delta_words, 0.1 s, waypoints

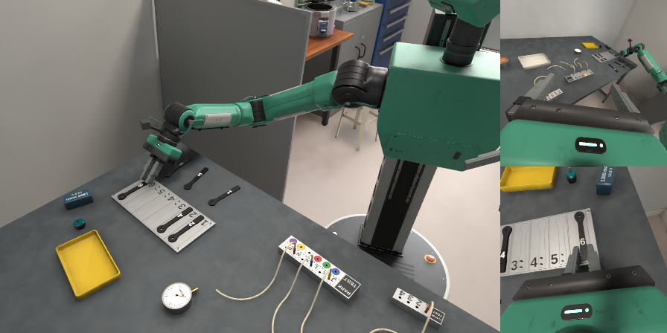R -305 695 820, -47 71 -52, -74 0 67, 15. L 465 459 526, -95 29 -8, -10 -5 99, 110. Base. Camera 721, 0 62 78, 100 0 0

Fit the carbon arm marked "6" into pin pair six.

R down 1 tipnear 1 open 17 L right 0 tipaway 0 B500500500
